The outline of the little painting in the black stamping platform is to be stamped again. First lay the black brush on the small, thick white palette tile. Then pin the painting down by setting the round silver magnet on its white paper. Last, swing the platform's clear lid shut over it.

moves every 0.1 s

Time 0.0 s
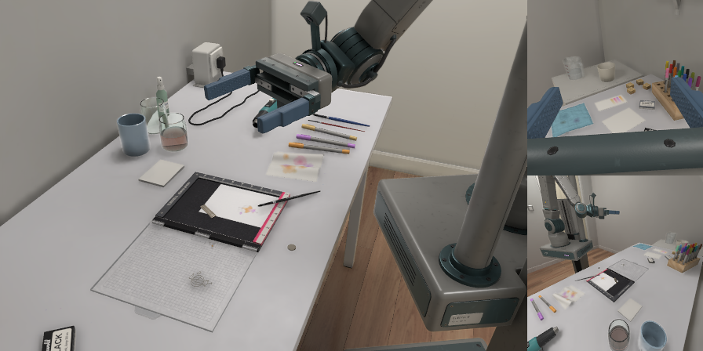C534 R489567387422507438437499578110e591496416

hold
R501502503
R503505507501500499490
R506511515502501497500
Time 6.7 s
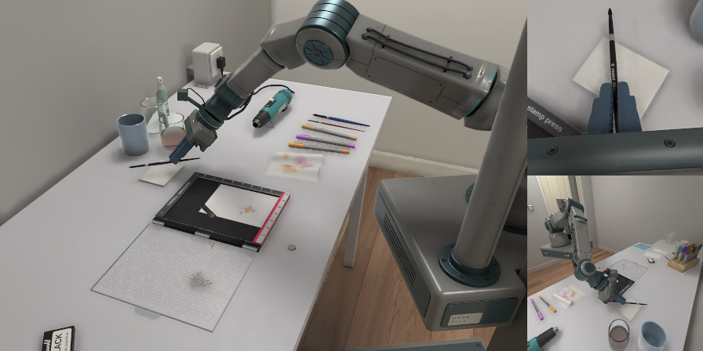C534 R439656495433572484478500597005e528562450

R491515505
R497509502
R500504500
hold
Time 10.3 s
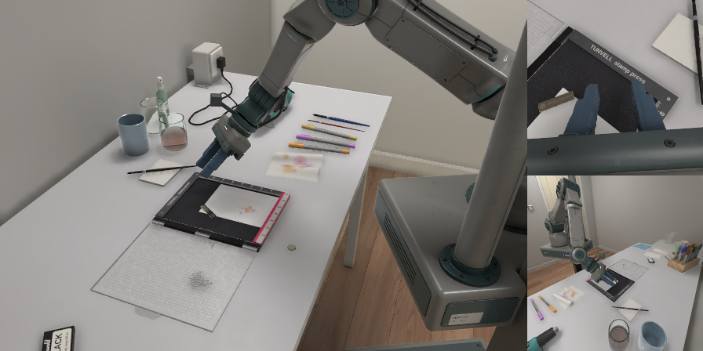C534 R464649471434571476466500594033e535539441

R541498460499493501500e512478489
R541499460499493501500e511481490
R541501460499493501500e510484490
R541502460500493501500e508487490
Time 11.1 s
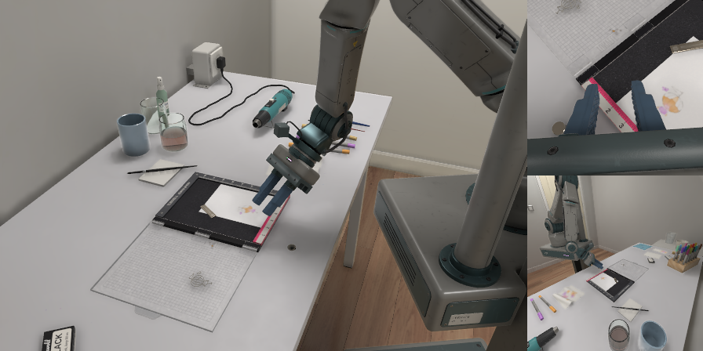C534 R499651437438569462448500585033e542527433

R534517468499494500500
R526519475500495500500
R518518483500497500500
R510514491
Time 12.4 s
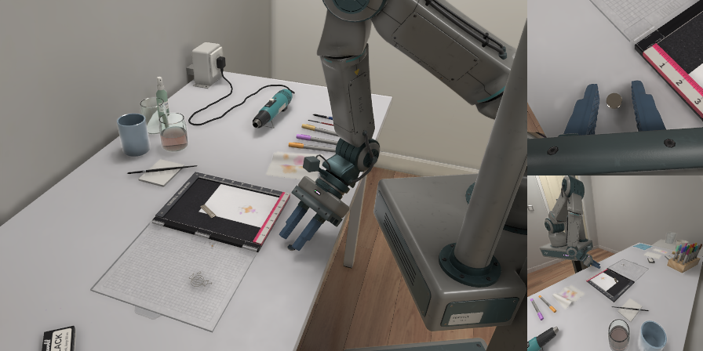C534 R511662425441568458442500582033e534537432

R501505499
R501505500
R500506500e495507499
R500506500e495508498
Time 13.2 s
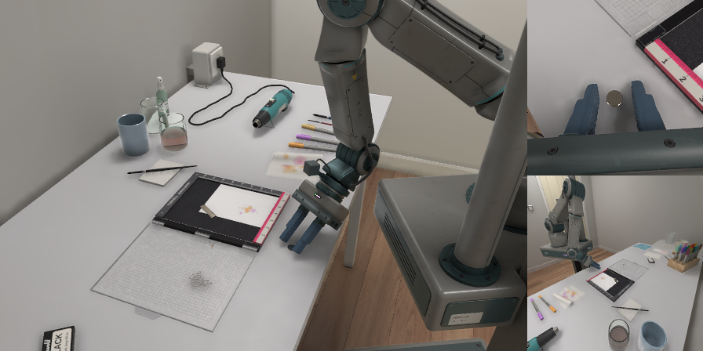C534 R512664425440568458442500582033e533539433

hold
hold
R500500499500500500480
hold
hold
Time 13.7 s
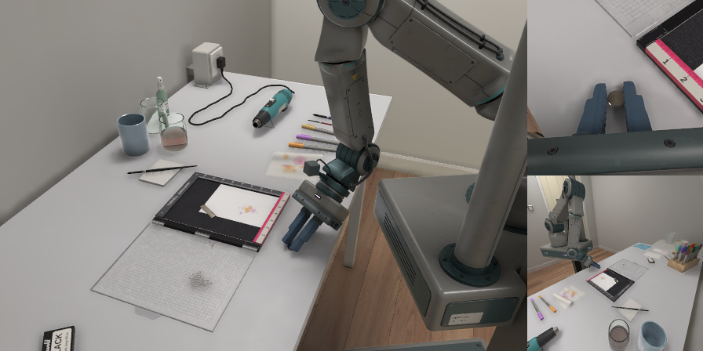C534 R511664425440568458442500582017e533539433

hold
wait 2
R500498500
R500495501
R497489505500501500500
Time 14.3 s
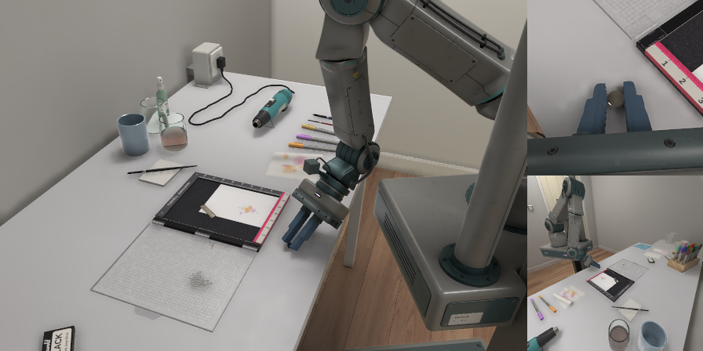C534 R511662425441568458442500582017e534538433

R492483510500504500500
R486479518500507500500
R479479525500511500500
R473482533500514500500
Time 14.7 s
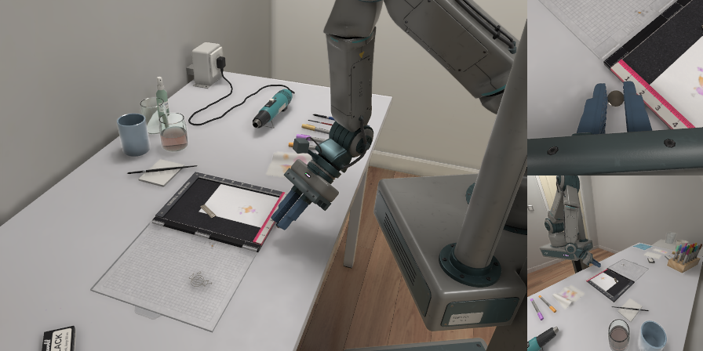C534 R504654434436568466453500588017e540529433

R469487538500516500500e507491501
R467491541500517500500e502498501
R466495541500518500500
R467500542501518500500
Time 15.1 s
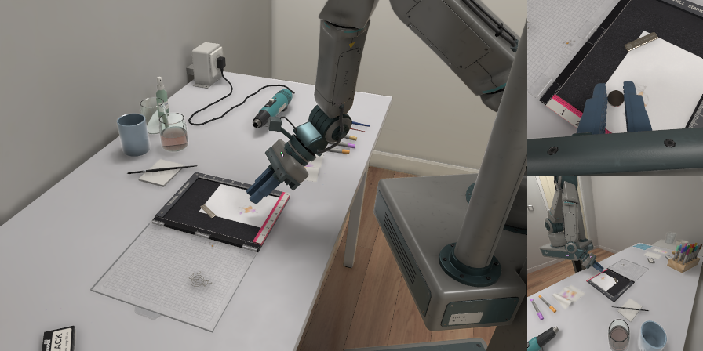C534 R490651451429569483477501597017e542527434

R468503541501517501500
R470509537500516501500
R474514533500514500500
R481517524501510500500
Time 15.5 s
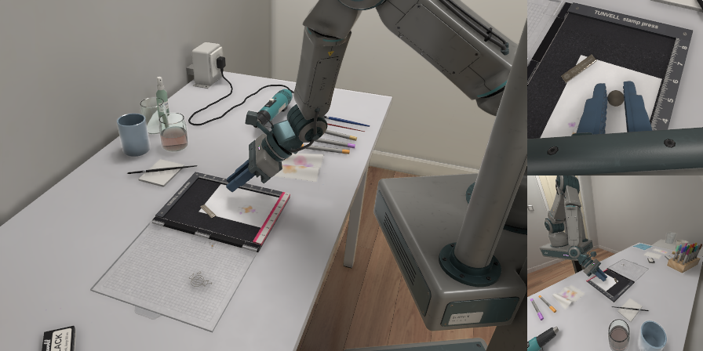C534 R478655466427568498498501600017e538533437

R488516515501507500500e487518499
R494512507e491513498
R498507503500501500500e495508499
R500503501e498503500
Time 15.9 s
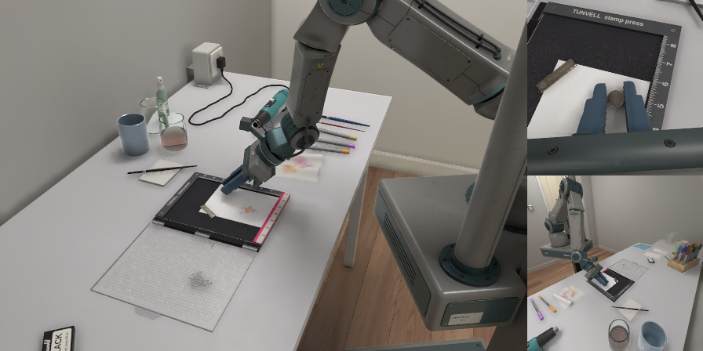C534 R475660470427568502503500600017e534539437

hold
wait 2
R501501500
R500503500
R500505500
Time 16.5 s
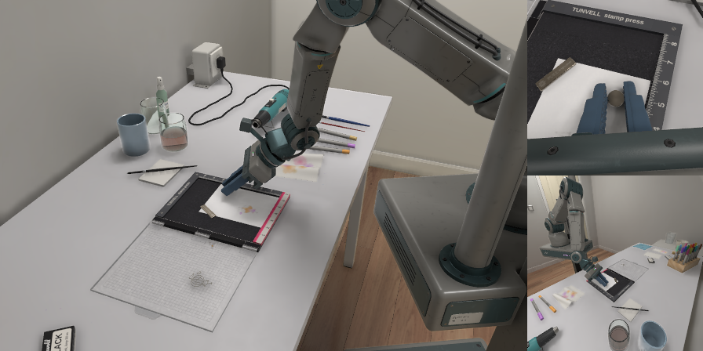C534 R475660469427568502503500600017e534540437

R500506500
R501506500
R500500500
hold
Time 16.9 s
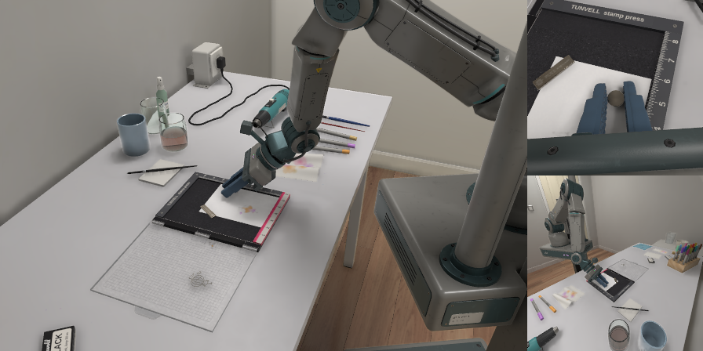C534 R475661469427568502503500600017e533541438

hold
hold
hold
hold
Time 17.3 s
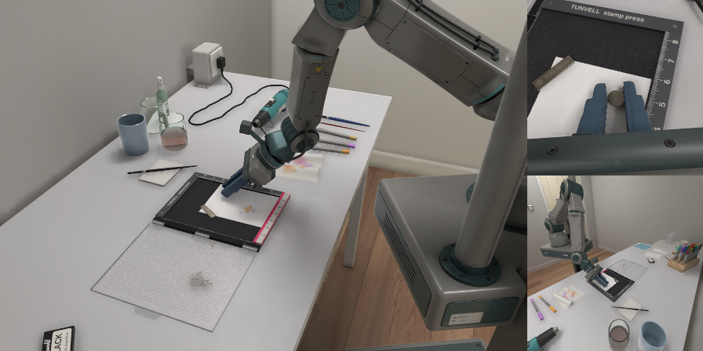C534 R475661469427568502503500600017e533541438

R500500500500500500516
R501500499
hold
hold
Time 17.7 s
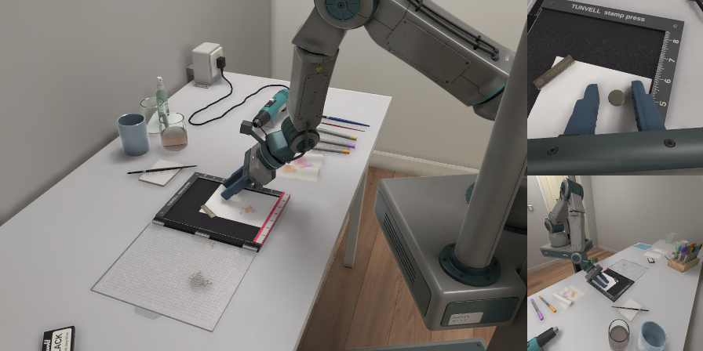C534 R475661469427568502503500600033e533541437

R500500500
R500498500
R499495498500499499503
R497489493501497498500
R494484486502495497506
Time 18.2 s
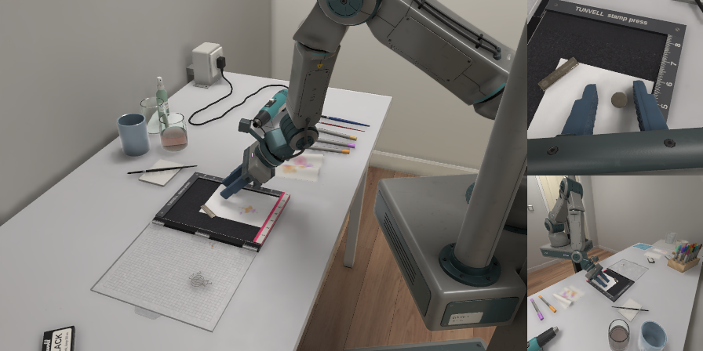C534 R475659468428569501501500600036e534538437

R491483475504491494500
R488484467505488492507
R486487462506486491500
R485491459506485490507
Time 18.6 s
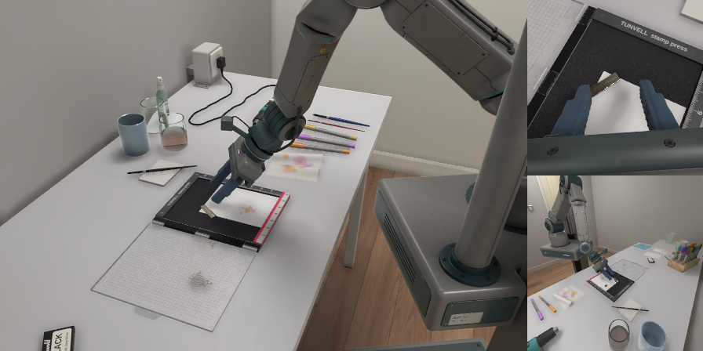C534 R470653455436577495484493599049e538531430

R485495457506484490500
R486497457506484490508e502496492
R486498458507484490500e497500482
R486498458507484490504e493505464
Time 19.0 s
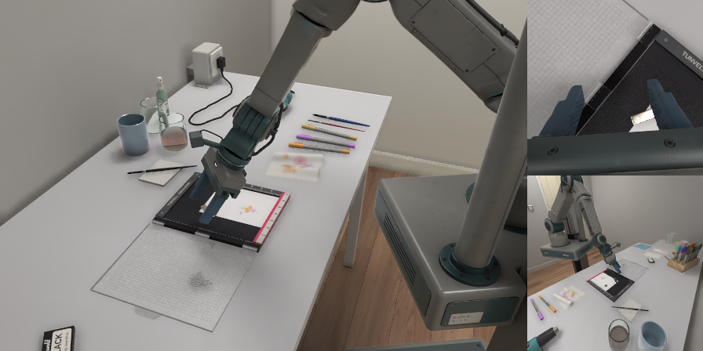C534 R463651437450586489460488591064e539528425

R486500458507484490500e489511450
R487501458507484489500
R487502458507485489500
R487503459507485490500
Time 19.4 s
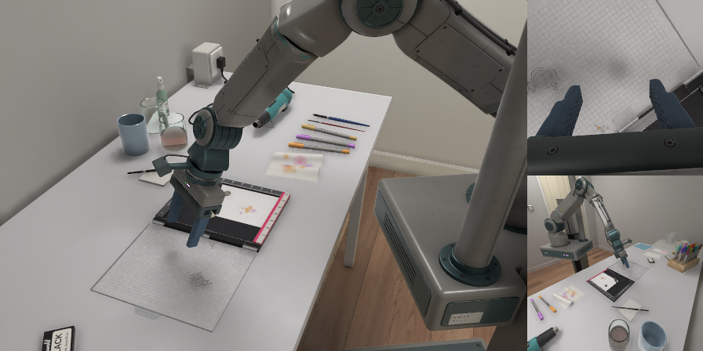C534 R457651418466593488438487578068e535534403

R486504459506485490500
R486504459506485490500
R486506459507484490500
R487508459507484490500
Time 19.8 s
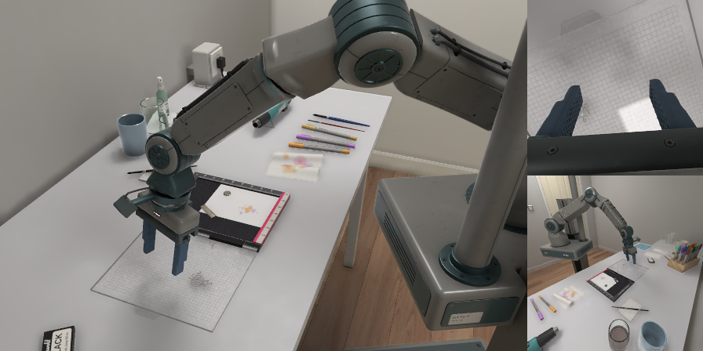C534 R451653400483598492420491560068e531546388

R487511459506485490500
R487514462506486491500
R489516469505488493500
R492516477503491495500
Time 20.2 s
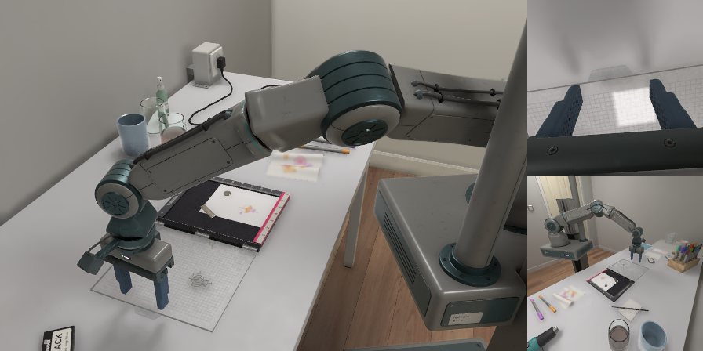C534 R446659384497600499409498541068e527563381

R496512487501495497500
R499508494501498499500
hold
R500501499
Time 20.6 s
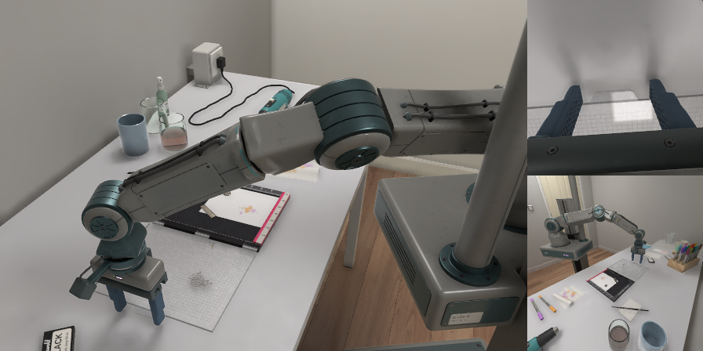C534 R445662381500600501407500537068e525570381

hold
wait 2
R501501501
R502503502
R502503502
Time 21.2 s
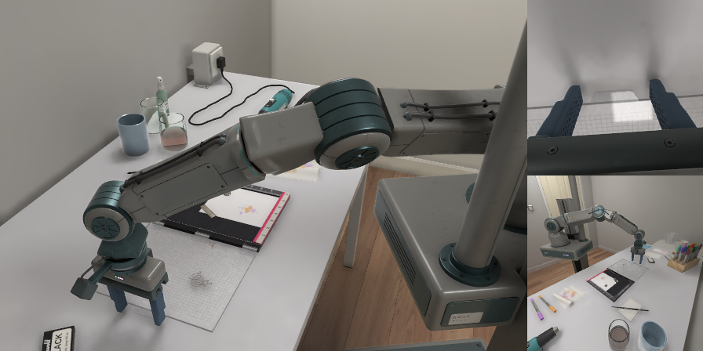C534 R445663381500600500407500537068e525569381

R502503501500500500493
R502504502
R502505503
R502505503
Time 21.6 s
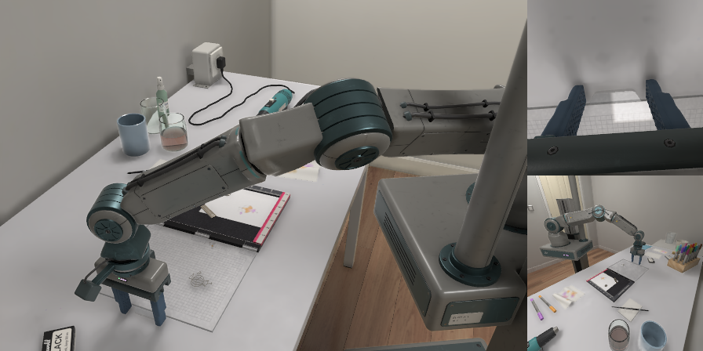C534 R446665382500600500407500537061e525570381

R502505503
R500500500
hold
hold
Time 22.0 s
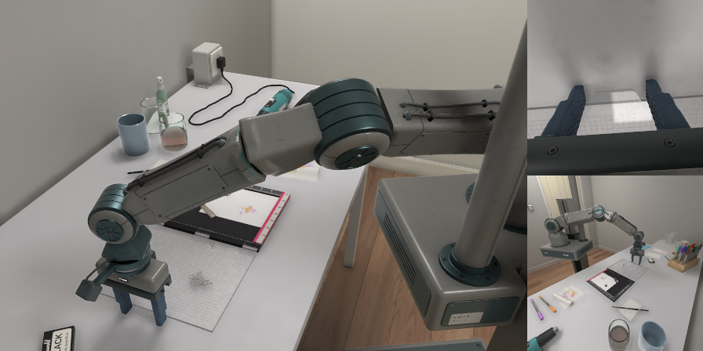C534 R446665382500600500407500537061e525570381

R501500500
hold
hold
R500499500500500500496
hold
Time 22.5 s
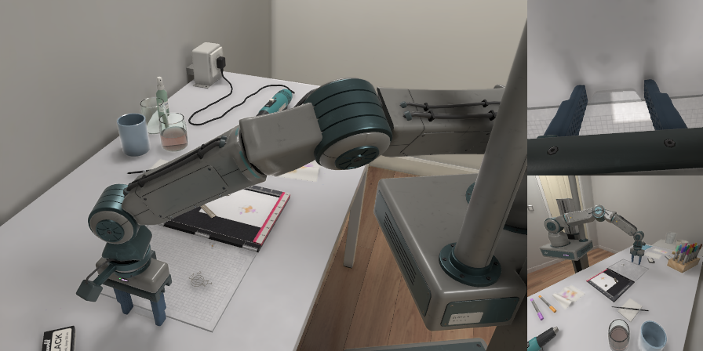C534 R446665382500600500407500537057e525569381

R500499500500500500496
hold
R500499500500500500496
hold
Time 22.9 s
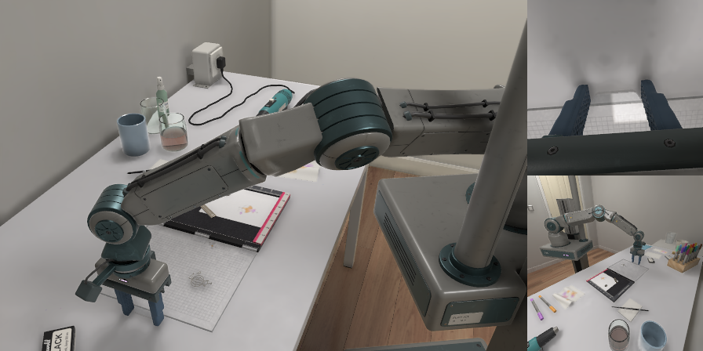C534 R446665382500600500407500537051e525569381

R501499502500500500496
hold
R501499502
hold
R501499502500500500496
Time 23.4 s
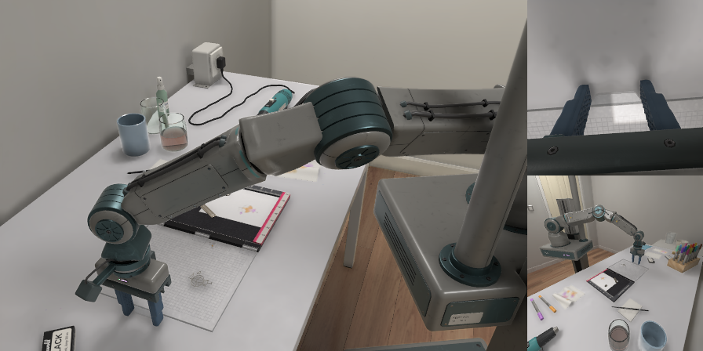C534 R446665381500600500407500537049e525569381

hold
hold
R501498503
R501495503501500499496
R501491503
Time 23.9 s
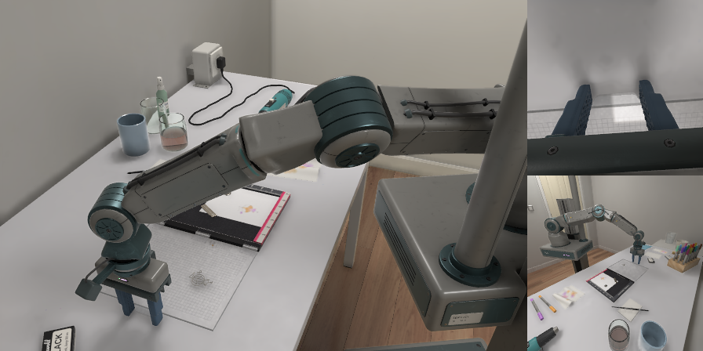C534 R446664381500600499407500537047e525569381

R501488503
R501484503500500500500
R501481504500500500496
R501477505
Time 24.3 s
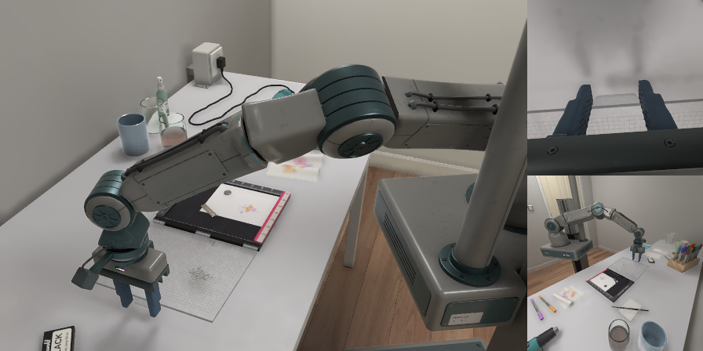C534 R446658381500600499407500537046e526565381

R502475507501500500506
R503473509
R504472510501500499506
R505470513500500500500
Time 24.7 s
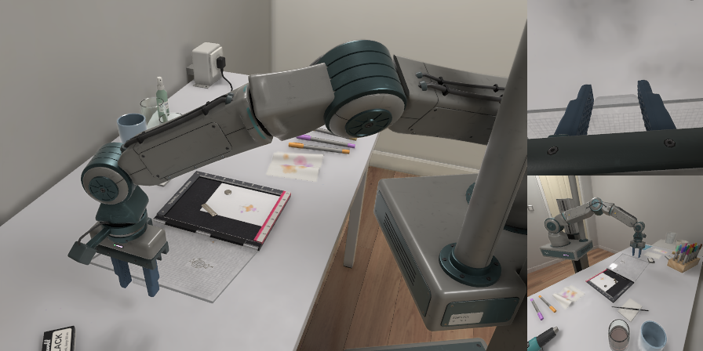C534 R446647383500600499407500537043e528557382

R506469515499500500506
R506468514497500501506
R504480510497500501506
R502493504499500500506
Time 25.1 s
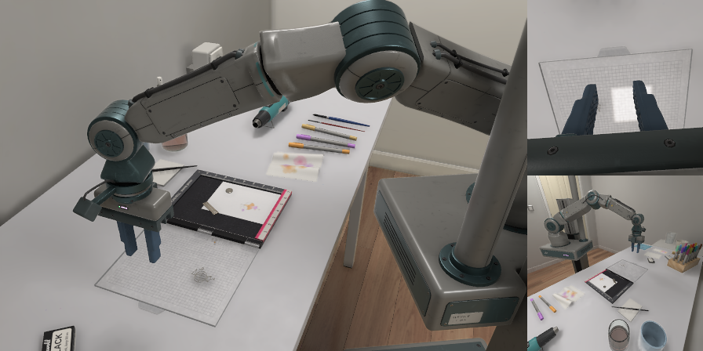C534 R449635390498600496407500537035e532547386

R501500499500500500506
R500500498500500500506
R500499500500500500506
R500500500500500500506
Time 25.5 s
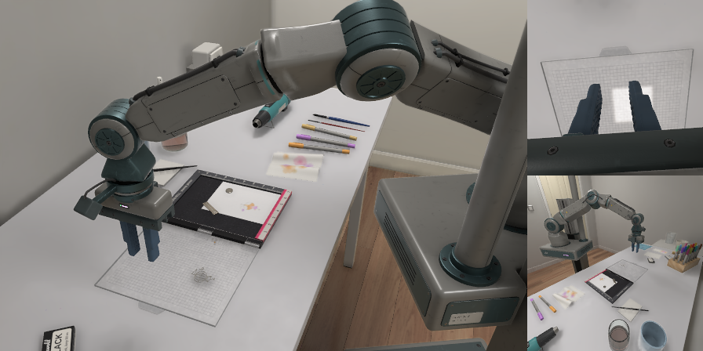C534 R449635389499600496407500537027e532547385

R500500501500500500506
R500500501500500500506
R500500501500500500506
R500500500500500500506
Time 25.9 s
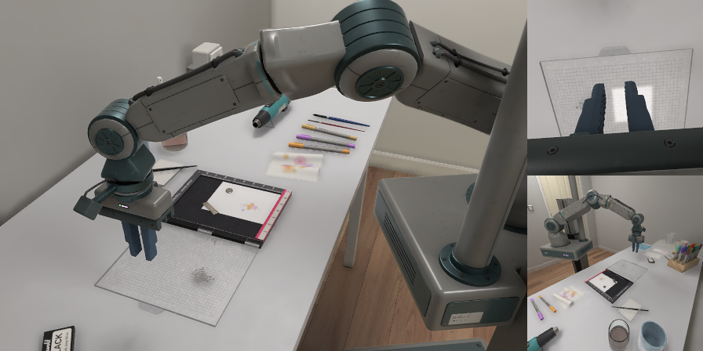C534 R448636389499600496407500537019e532547386

R500500500500500500506
R500500500500500500506
R500500500500500500506
R501499500500500500506
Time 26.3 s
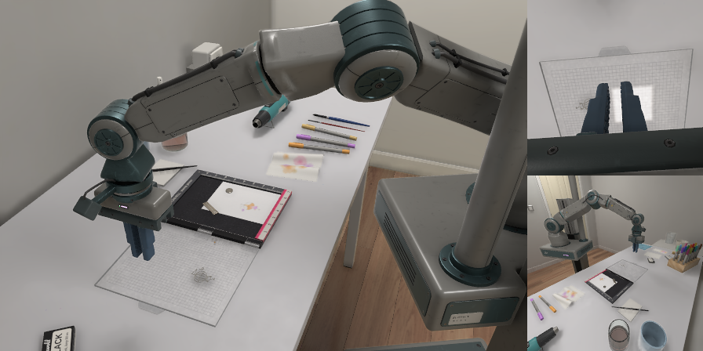C534 R448636389499600496407500537011e531547386

R501499500500500500506
R500500500500500500506
R500500500500500500506
R500501500500500500540
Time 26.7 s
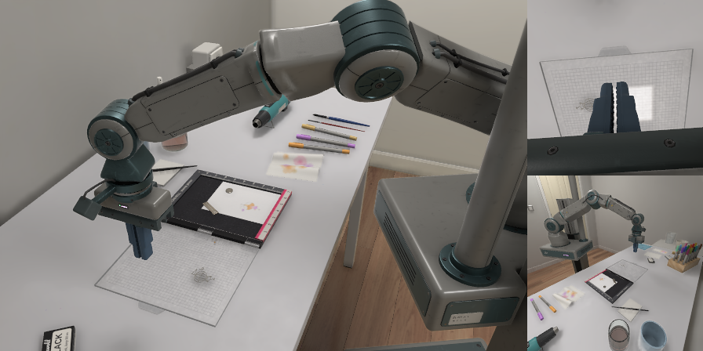C534 R448636389499600496407501537003e531547386

R500504499500500500540
R499511497501500500536
R498521495
R497532492501500500510
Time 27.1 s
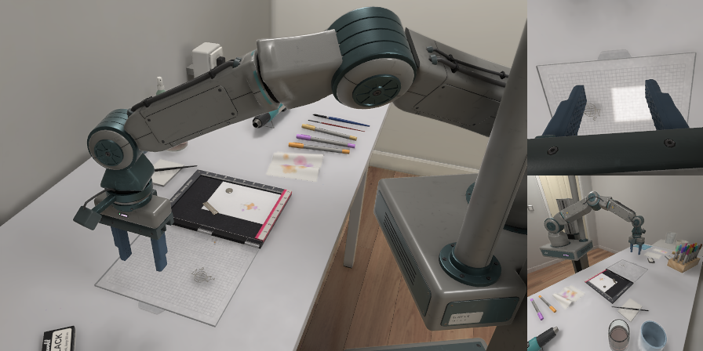C534 R448641388499600497407500537060e530550385

R495540491502500500500
R495542491502500499500
R496538492502500499500
R498528495
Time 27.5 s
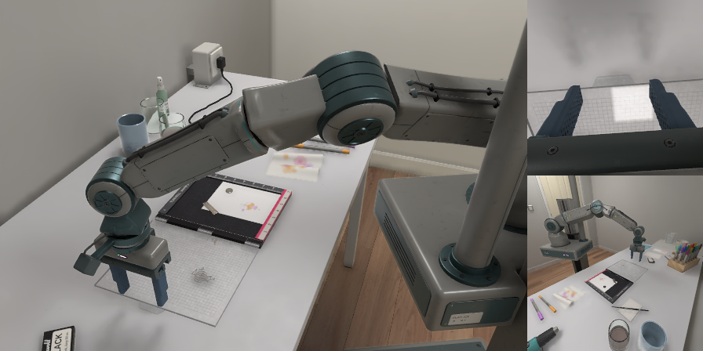C534 R446658385500600499407501537068e526563383

R499517496
R500508498
R500503500
hold
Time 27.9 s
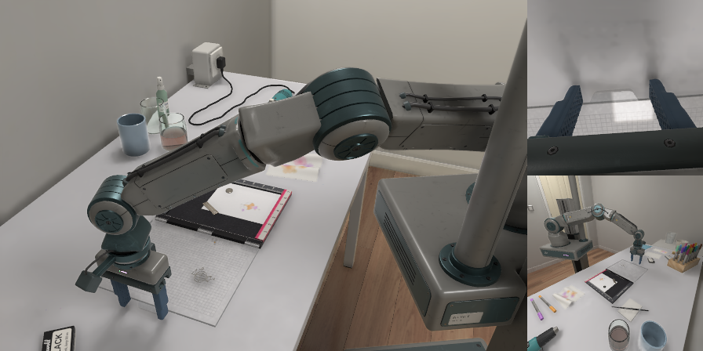C534 R446663384500600500407500537068e525567383

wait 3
R501500500
R502502501
R502503501
R502503501
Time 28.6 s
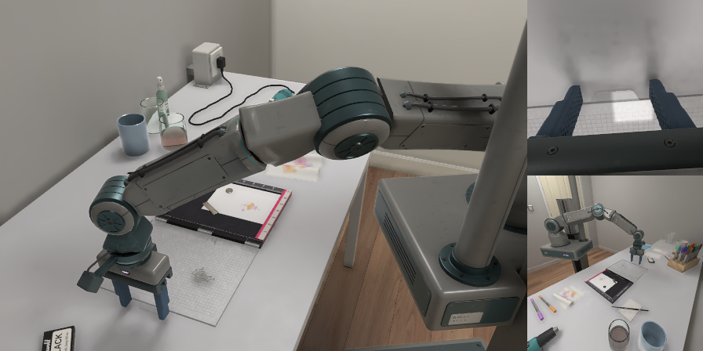C534 R446663384500600500407500537068e525567383

R502503502500500500494
R502504502
R502504503
R502505503
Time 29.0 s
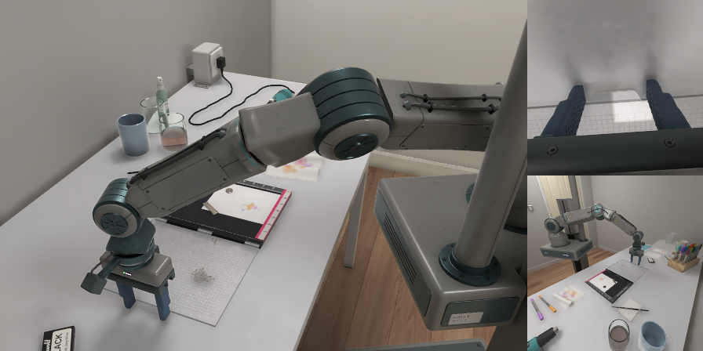C534 R447665385500600500407500537062e525567383

R502505503
R500500500
hold
hold
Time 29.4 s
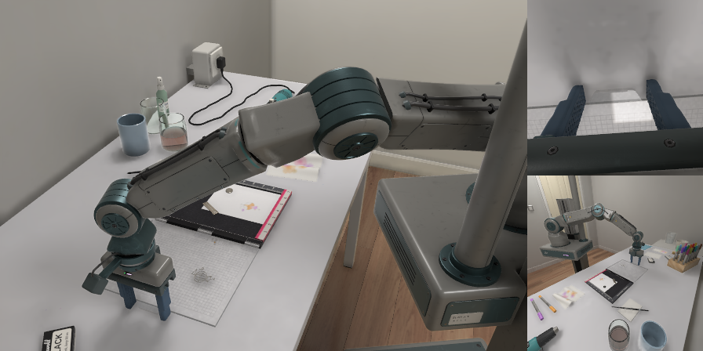C534 R447665385500600500407500537061e525567383

R501500500
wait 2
R501500500500500500497
hold
R500499500
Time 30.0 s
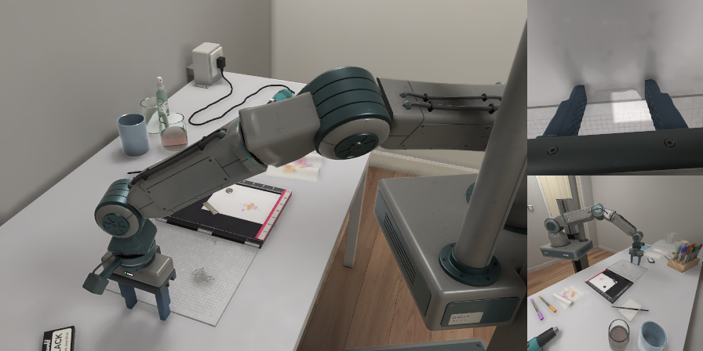C534 R447665385500600500407500537059e525567383

R500499500
hold
R501500500500500500497
R500499500500500500496
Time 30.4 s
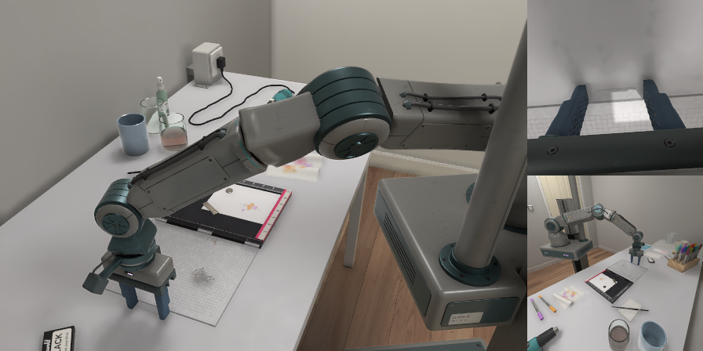C534 R447665385500600500407500537055e525567383

hold
R500500500500500500497
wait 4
R501500501
R501499502501501500500
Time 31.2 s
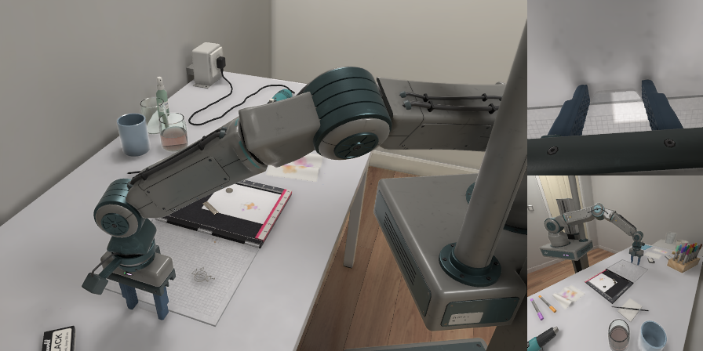C534 R447665385500600500407500537053e525567383

R501497502
R500494501500500500497
R500490501500500500496
R501487501500500500508
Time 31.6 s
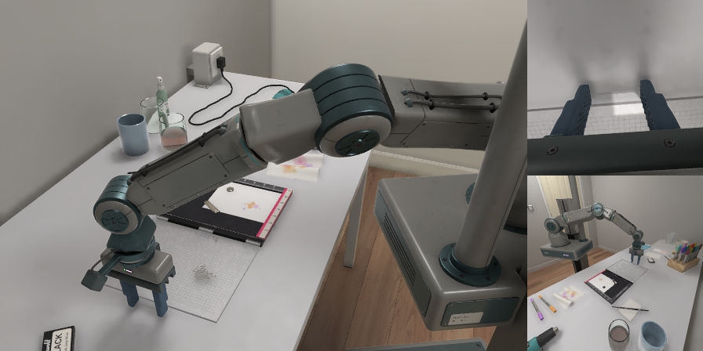C534 R447663385500600500407500538049e526565383

R501485500500500500497
R501483500
R501481502500500500497
R501486502
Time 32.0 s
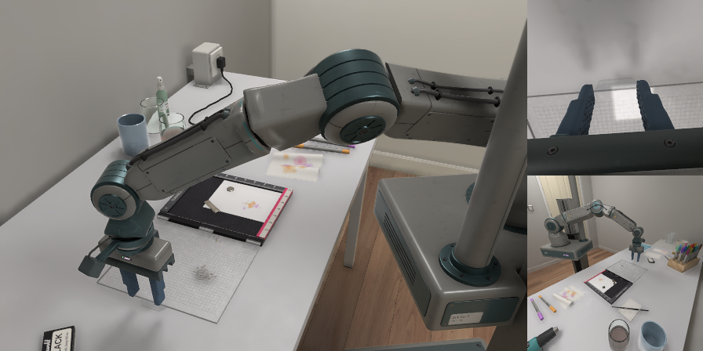C534 R447656386500600500407500538043e527560383

R500494501500500500497
hold
R500500500500500500497
R501501500500500500507
